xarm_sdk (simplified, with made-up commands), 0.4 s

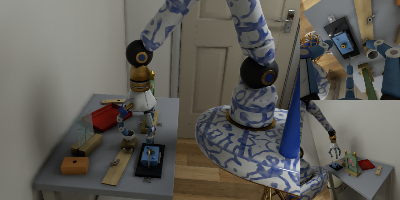R 358 227 119, 0 0 -100, 80 -60 0, 81, tips 0 -49 146, 42 24 146, -42 24 147. Base. Camera 29 888 608, 37 -81 -46, -91 -41 0
arm.set_servo_cartesian([358.4, 226.7, 118.6, -179.9, 0.2, 53.3])
arm.set_gripper_position(485)
arm.move_thumb(0.0, -49.3, 146.1)
arm.move_index(41.7, 24.0, 146.5)
arm.move_middle(-41.9, 23.9, 146.8)
base.move(0.0, 0.0, 0.0)

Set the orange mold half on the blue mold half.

arm.set_servo_cartesian([431.7, 272.2, 108.0, -180.3, 0.1, 42.0])
arm.set_gripper_position(489)
arm.move_thumb(0.0, -49.2, 146.2)
arm.move_index(42.1, 24.2, 146.5)
arm.move_middle(-42.7, 24.6, 146.7)
